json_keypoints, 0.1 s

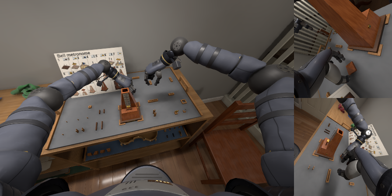R 554 -28 1027, 0 0 -100, 4 100 0, 13, tips 15 27 124, 15 66 125, 6 43 74, -10 40 66, -22 39 60. L 630 132 887, 22 -12 -97, 42 91 -2, 55, tips 15 -12 124, 24 -82 126, 6 -82 126, -10 -40 66, -22 -39 60. Base. Head 0 50. Camera 127 0 1410, 64 0 -77, 0 -100 0
{"right": {"points": [554.3, -28.8, 1147.1, 553.4, -44.7, 1027.1, 554.7, -12.1, 1027.2], "thumb": [15.2, 27.1, 124.2], "index": [15.4, 66.4, 125.3], "middle": [6.5, 43.2, 73.8], "ring": [-10.0, 40.3, 65.8], "little": [-21.7, 39.2, 59.8]}, "left": {"points": [603.2, 146.7, 1003.2, 645.6, 166.2, 886.4, 614.2, 97.8, 887.9], "thumb": [14.5, -11.6, 124.3], "index": [23.8, -82.0, 125.8], "middle": [6.0, -81.8, 125.6], "ring": [-10.0, -40.4, 66.2], "little": [-21.5, -38.7, 59.7]}, "base": [0.0, 0.0, 0.000], "head": [0.002, 0.873]}

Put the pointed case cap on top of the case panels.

{"right": {"points": [554.2, -28.7, 1147.1, 553.2, -44.7, 1027.1, 554.5, -11.8, 1027.2], "thumb": [15.0, 26.7, 124.2], "index": [15.4, 66.1, 125.3], "middle": [6.4, 43.3, 73.3], "ring": [-10.0, 40.5, 65.3], "little": [-21.6, 39.2, 59.9]}, "left": {"points": [602.4, 146.9, 998.6, 645.4, 166.2, 882.0, 613.7, 97.8, 883.3], "thumb": [14.6, -11.7, 124.3], "index": [23.7, -82.2, 125.8], "middle": [6.0, -82.0, 125.6], "ring": [-10.1, -40.6, 65.4], "little": [-21.1, -39.2, 59.3]}, "head": [0.004, 0.872]}
